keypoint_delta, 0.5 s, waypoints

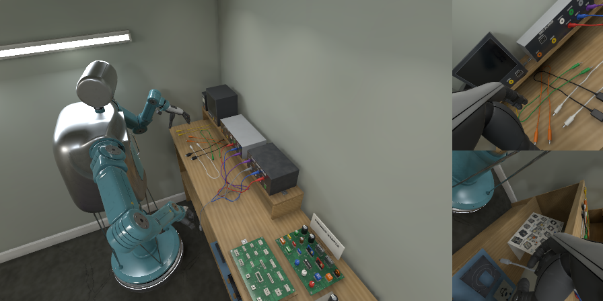R -191 964 660, 53 84 -8, -22 23 95, 11, tips 17 28 106, 17 66 107, 7 43 74. L -314 757 1217, 0 100 0, -92 0 -40, 96, tips 15 12 123, 21 -106 124, 4 -106 125. Base. Camera 1743, -2 62 78, 100 4 0

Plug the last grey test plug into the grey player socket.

R461629474580416565575404575t500500500i500500500m500500500 L500500500
